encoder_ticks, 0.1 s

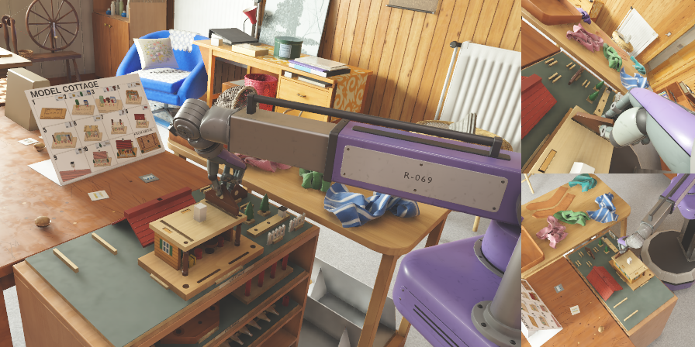R joints -41 88 178 -32 -101 109, 591 341 172, -3 3 -100, 33 -94 -4, 4, tips 15 43 122, 23 60 122, 7 63 123, -8 28 68, -17 31 59. Torso joints 653. Base. Camera -299 714 692, 80 -42 -43, -42 -90 10
1580,3048,178,1682,897,3286,4,15,43,122,23,60,122,7,63,123,-8,28,68,-17,31,59,653,0,0,2048

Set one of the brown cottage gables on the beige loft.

1584,3044,179,1696,900,3289,0,18,53,118,22,54,121,6,60,122,-8,29,69,-16,31,59,653,0,0,2048
